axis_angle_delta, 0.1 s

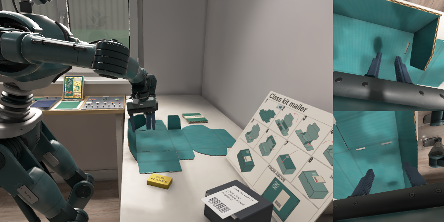R 437 -67 90, 10 4 -99, -100 1 -10, 69. L 469 81 45, 1 -1 -100, 2 100 -1, 30. Base. Camera 369 -996 441, 16 94 -29, 99 -16 2

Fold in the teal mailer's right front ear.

right position: -3.6 -1.8 1.5; rotation: -0.84 -0.52 -0.16 3.2; gripper: 8.0
left position: -0.1 0.0 -2.4; rotation: -0.12 0.89 -0.44 0.2
